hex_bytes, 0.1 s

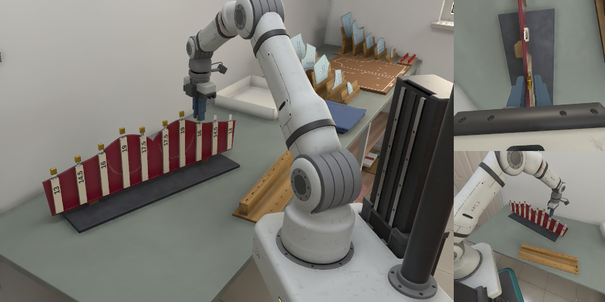R -68 566 1345, 0 100 1, 67 1 -74, 15. Base. Camera 768, 2 46 89, 100 -4 0

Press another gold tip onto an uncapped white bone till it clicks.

8007FF7F9800800800DC5800800800
